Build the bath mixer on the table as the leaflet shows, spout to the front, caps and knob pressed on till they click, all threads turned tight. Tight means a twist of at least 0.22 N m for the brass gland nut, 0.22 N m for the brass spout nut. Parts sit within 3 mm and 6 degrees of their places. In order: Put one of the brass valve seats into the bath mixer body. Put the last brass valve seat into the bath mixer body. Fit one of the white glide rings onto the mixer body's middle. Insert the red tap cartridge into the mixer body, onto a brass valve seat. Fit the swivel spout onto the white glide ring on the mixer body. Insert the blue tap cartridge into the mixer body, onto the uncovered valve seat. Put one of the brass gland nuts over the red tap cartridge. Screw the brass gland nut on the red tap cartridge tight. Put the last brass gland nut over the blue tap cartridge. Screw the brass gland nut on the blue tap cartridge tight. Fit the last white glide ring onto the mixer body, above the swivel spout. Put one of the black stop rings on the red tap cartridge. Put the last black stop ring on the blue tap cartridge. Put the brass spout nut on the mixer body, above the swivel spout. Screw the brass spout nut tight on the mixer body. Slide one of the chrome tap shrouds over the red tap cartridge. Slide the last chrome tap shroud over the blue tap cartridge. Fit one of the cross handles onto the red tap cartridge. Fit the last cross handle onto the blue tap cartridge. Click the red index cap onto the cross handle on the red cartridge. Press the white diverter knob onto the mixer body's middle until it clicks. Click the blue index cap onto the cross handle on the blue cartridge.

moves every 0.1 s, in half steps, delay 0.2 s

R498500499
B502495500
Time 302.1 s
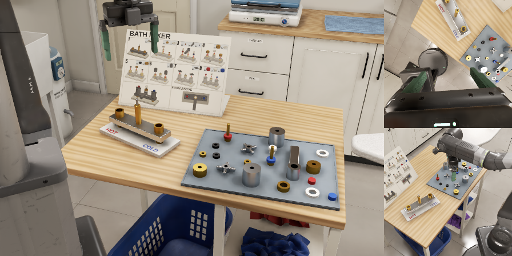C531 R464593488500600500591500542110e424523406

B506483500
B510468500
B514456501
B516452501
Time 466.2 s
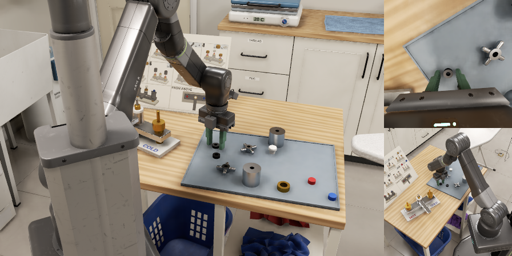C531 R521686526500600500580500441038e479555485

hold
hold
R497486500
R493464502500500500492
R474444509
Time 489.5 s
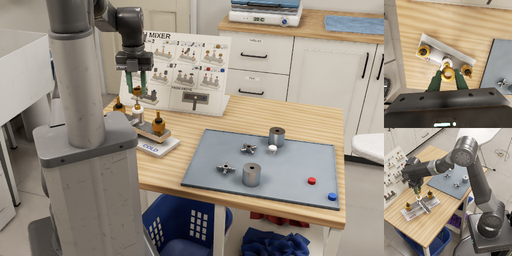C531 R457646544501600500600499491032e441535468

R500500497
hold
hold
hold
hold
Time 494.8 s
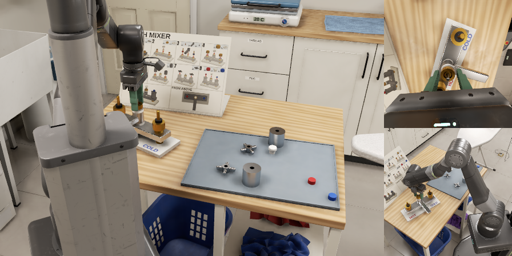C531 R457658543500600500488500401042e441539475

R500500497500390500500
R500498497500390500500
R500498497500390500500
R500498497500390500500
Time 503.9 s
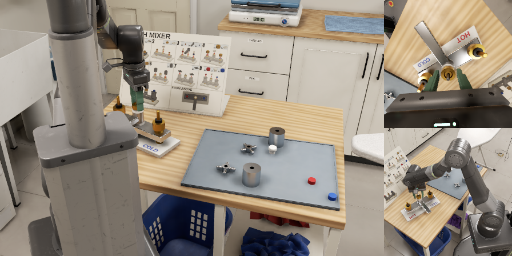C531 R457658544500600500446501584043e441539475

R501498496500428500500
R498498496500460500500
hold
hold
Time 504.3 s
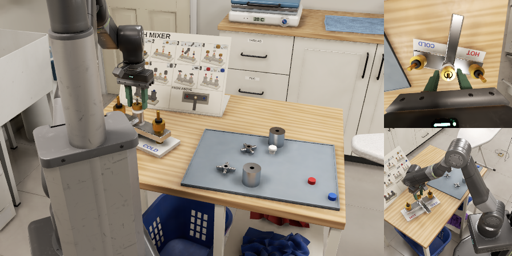C531 R457658544500600500405500531043e441539475

R500498497500500500500
hold
R501500498500500500483
R501500498500502500500
R498498499500504500500
R498498499500516500500
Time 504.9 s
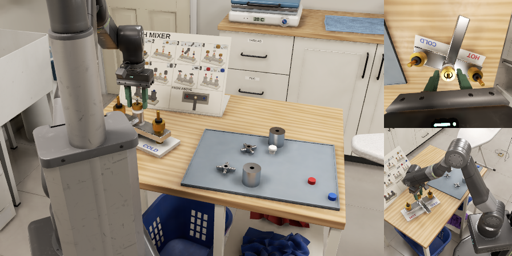C531 R457658544500600500403500525043e441539475

R500498497501532498500
R500498497501564498500
R500498497500592500500
R500498497500606500500
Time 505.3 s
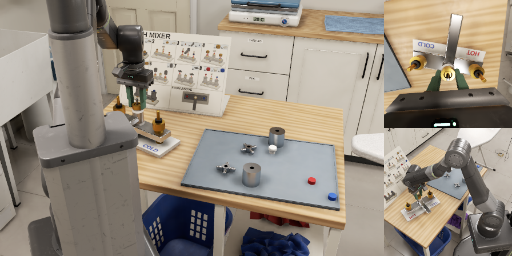C531 R457658544500600500410500543033e441539475

R500498497500610500500
R500498497500610500500
R500498497500610500500
R500498497500610500500
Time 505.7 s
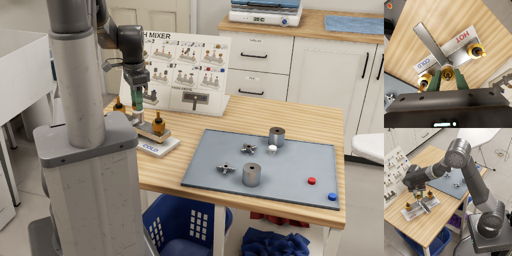C531 R457658544500600500467500594033e441539475

R500498497500610500500
R500498497500610500500
R500498497500610500500
R500498497500610500500
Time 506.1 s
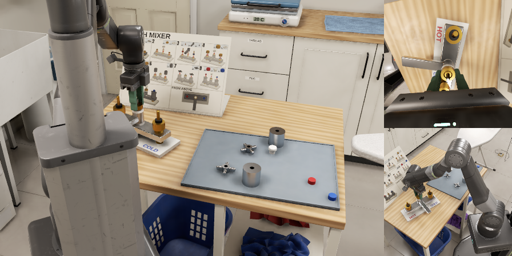C531 R457658544500600500547500588033e441539475

R500498497500610500500
R500498497500610500500
R500498497500610500500
R500498497500610500500
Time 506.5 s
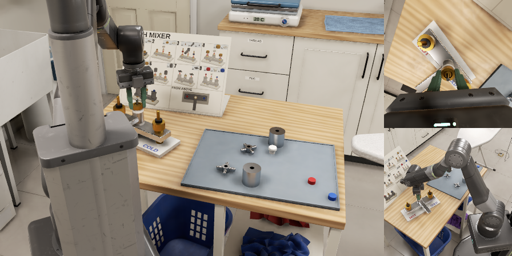C531 R457658544500600500597500525032e441539475

R500498497500610500500
R500498497500610500500
R500498497500610500500
R500498497500610500500
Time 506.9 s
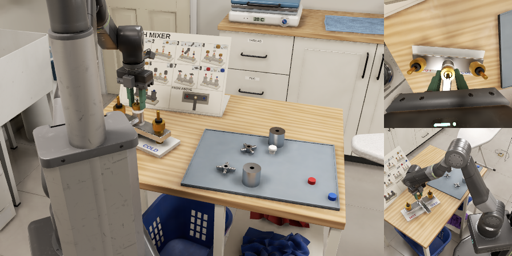C531 R457659544500600500584500445032e441539475

R500498497500610500500
R500498497500610500500
R500498497500610500500
R500498497500610500500
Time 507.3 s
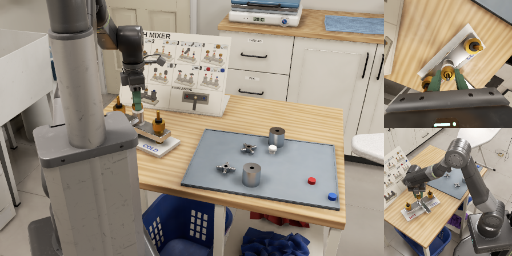C531 R457659544500600500517500401032e441539475

R500498497500610500500
R501498496500610500500
R501498496500608500500
R501498496500592500500
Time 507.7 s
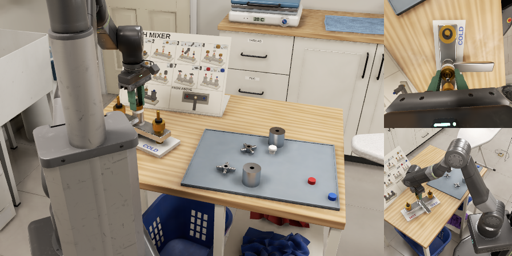C531 R457659544500600500439500421032e441539475

R501498496500570500500
R500498497500540500500
hold
hold
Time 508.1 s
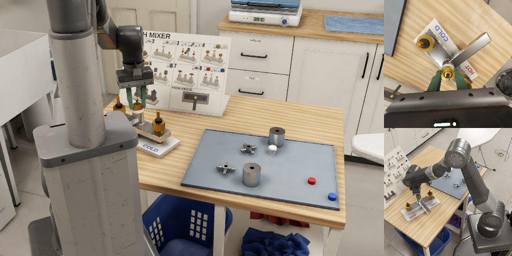C531 R457659544500600500404500471032e441539475

hold
R501498496500498500511
R501498496500496500500
R501498496500488500500
R500498497500472500500
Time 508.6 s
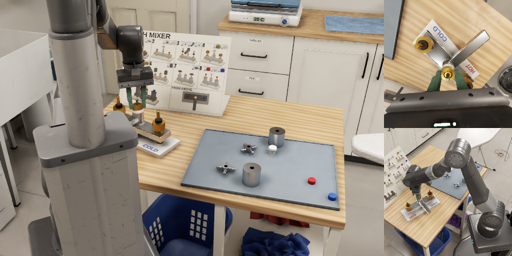C531 R457659544500600500404500472032e441539475

R500498497500438500500
R498500499500408500500
R500500497500394500500
R500498497500390500500
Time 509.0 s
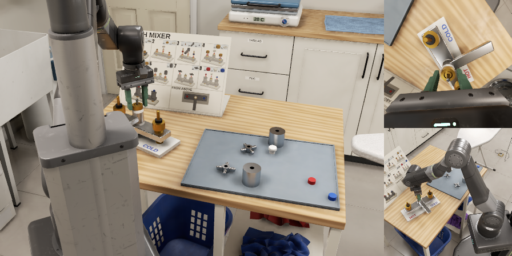C531 R457659544500600500419500442043e441539475

R500498497500388500500
R498498499500390500500
R500498497500390500500
R500498497500390500500
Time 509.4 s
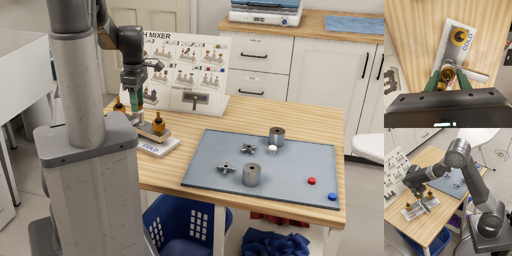C531 R457659544500600500488500401043e441539476

R500498497500390500500
R500498497500390500500
R500498497500390500500
R500498497500390500500
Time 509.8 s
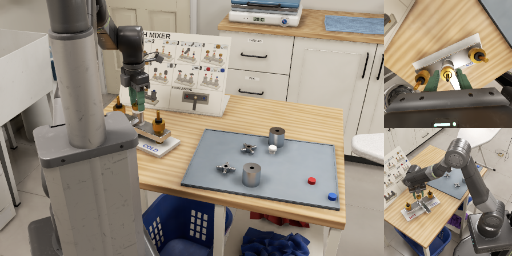C531 R457659544500600500565500424043e441539475

R498498499500390500500
R498498499500390500500
R500498497500390500500
R500498497500390500500
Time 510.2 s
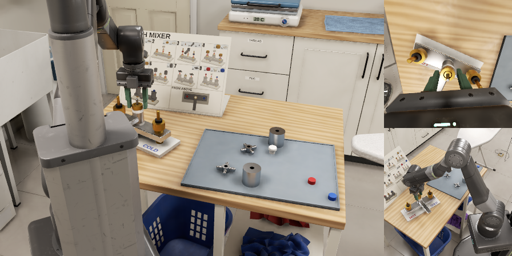C531 R457659544500600500600500496043e441539475

R500498497500390500500
R500500497500388500500
R500500497500388500500
R500498497500390500500
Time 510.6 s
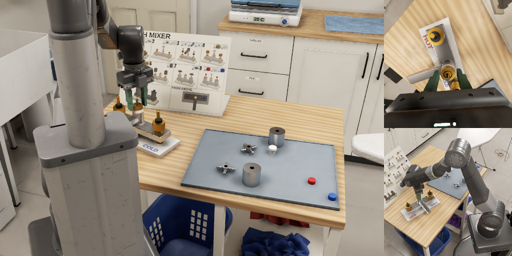C531 R457659544500600500570500571043e441539476

R500498497501390498500
R498498499501390498500
R498498499500390500500
R500498497500390500500
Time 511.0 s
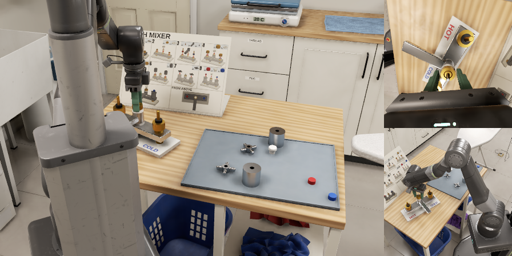C531 R457659544500600500494500600043e441539476

R500498497500390500500
R500498497500394500500
R500498497500408500500
R500498497500428500500
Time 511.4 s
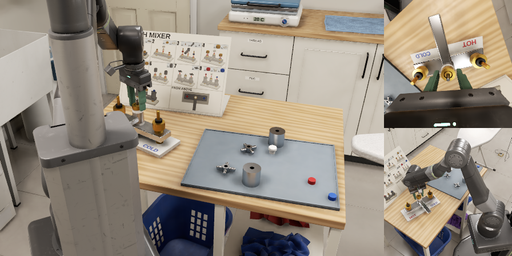C531 R457659544500600500423500564043e441539476

R500498497500460500500
hold
hold
R500498497500502500477
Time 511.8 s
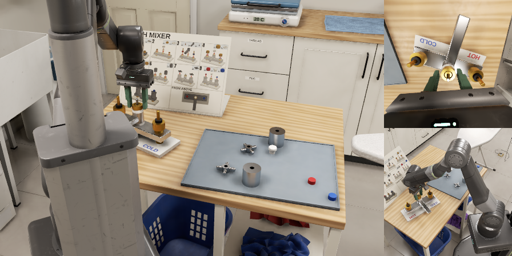C531 R457659544500600500403500525043e441539476

R498498499500504500500
R498498499502514501500
R500498497502530501500
R500498497500562500500
R500498497500590500500
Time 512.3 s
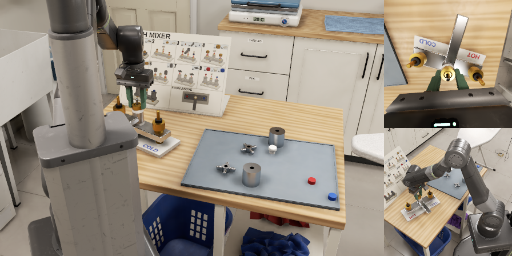C531 R457659544500600500404500530033e441539476

R500500497500600500500
R500500497500602500500
R500500497500604500500
R500500497500604500500
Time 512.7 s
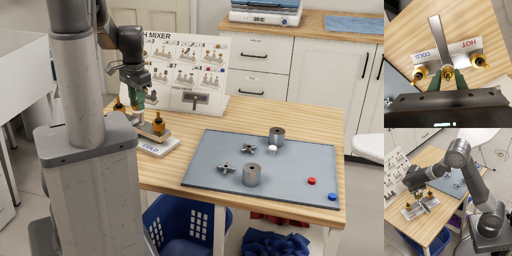C531 R457659544500600500437500578031e441539476

R500500497500604500500
R500500497500604500500
R500500497500604500500
R500500497500604500500
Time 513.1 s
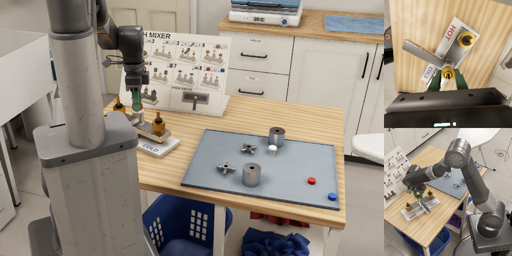C531 R457659544500600500510500599031e441539476

R500500497500604500500
R500500497500602500500
R500500497500602500500
R500500497500604500500
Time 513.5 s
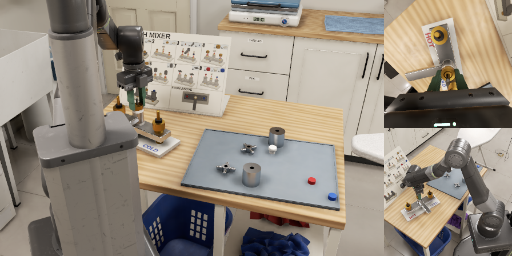C531 R457659544500600500577500563031e441539476

R500500497500604500500
R500500497500604500500
R500500497500604500500
R500500497500604500500
